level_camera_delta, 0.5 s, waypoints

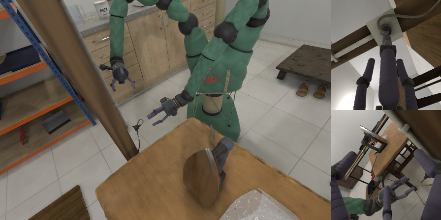R -264 408 617, 35 7 -93, -90 29 -32, 102. L -166 604 548, -86 16 -48, 12 99 11, 52. Camera 1227, -10 70 71, 99 14 0

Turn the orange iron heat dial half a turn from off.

R500500500500500500501 L588393461514453513463
